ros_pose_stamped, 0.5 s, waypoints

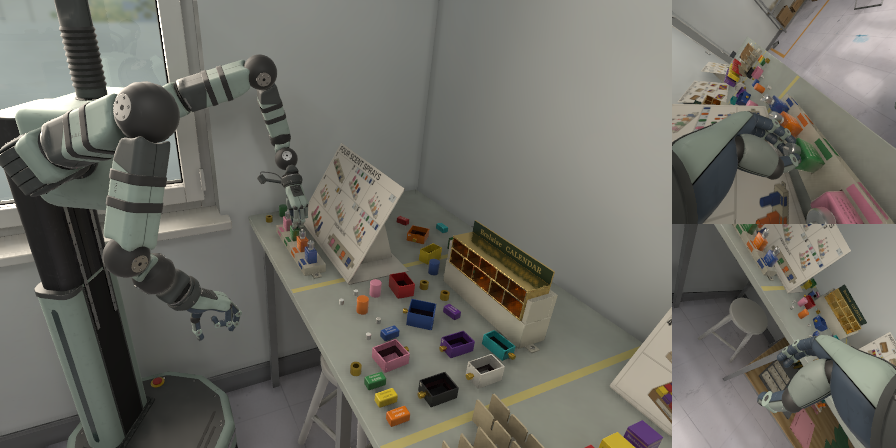R 383 -239 100, 0 -1 -100, 74 68 -1, 48, tips 13 9 105, 20 69 105, 6 70 105, -8 33 55. L 429 291 78, -1 -1 -100, -58 82 0, 10, tips 13 -29 104, 21 -52 105, 4 -50 105, -8 -34 54. Base. Camera 710 -904 708, -11 88 -46, 99 14 2
right_pose: {position: {x: 0.3835, y: -0.2389, z: 0.1003}, orientation: {x: -0.403, y: -0.915, z: 0.004, w: 0.000}}
right_gripper: {position: 0.0479}
right_thumb: {thumb_x: 0.0129, thumb_y: 0.0088, thumb_z: 0.1046}
right_index: {index_x: 0.0204, index_y: 0.0690, index_z: 0.1054}
right_middle: {middle_x: 0.0058, middle_y: 0.0697, middle_z: 0.1055}
right_ring: {ring_x: -0.0084, ring_y: 0.0335, ring_z: 0.0551}
left_pose: {position: {x: 0.4294, y: 0.2909, z: 0.0778}, orientation: {x: 0.304, y: -0.953, z: 0.003, w: 0.004}}
left_gripper: {position: 0.0096}
left_thumb: {thumb_x: 0.0130, thumb_y: -0.0291, thumb_z: 0.1035}
left_index: {index_x: 0.0209, index_y: -0.0521, index_z: 0.1049}
left_middle: {middle_x: 0.0040, middle_y: -0.0505, middle_z: 0.1046}
left_ring: {ring_x: -0.0082, ring_y: -0.0338, ring_z: 0.0536}
base: {forward: 0.0000, left: 0.0000, turn_left: 0.000}

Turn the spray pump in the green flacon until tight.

right_pose: {position: {x: 0.3839, y: -0.2392, z: 0.0998}, orientation: {x: -0.403, y: -0.915, z: 0.003, w: 0.001}}
right_gripper: {position: 0.0484}
right_thumb: {thumb_x: 0.0130, thumb_y: 0.0089, thumb_z: 0.1046}
right_index: {index_x: 0.0203, index_y: 0.0684, index_z: 0.1054}
right_middle: {middle_x: 0.0058, middle_y: 0.0698, middle_z: 0.1055}
right_ring: {ring_x: -0.0084, ring_y: 0.0336, ring_z: 0.0549}
left_pose: {position: {x: 0.4293, y: 0.2904, z: 0.0781}, orientation: {x: 0.014, y: -1.000, z: 0.004, w: 0.001}}
left_gripper: {position: 0.0000}
left_thumb: {thumb_x: 0.0174, thumb_y: -0.0612, thumb_z: 0.0851}
left_index: {index_x: 0.0169, index_y: -0.0325, index_z: 0.0965}
left_middle: {middle_x: 0.0038, middle_y: -0.0327, middle_z: 0.0952}
left_ring: {ring_x: -0.0082, ring_y: -0.0338, ring_z: 0.0500}
base: {forward: -0.0004, left: 0.0000, turn_left: 0.000}
